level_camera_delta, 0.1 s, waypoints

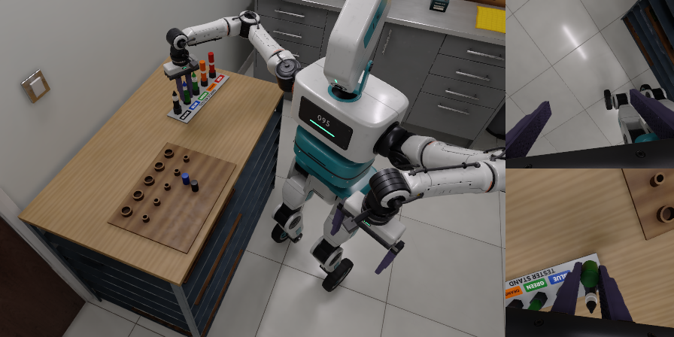R -260 975 1171, 0 100 0, -81 0 -59, 26. L 272 821 410, 0 100 0, -67 0 74, 128. Base. Camera 1129, 1 78 63, 100 -1 0

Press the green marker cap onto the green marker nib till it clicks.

R498482581500500500489 L500501500 B500500500
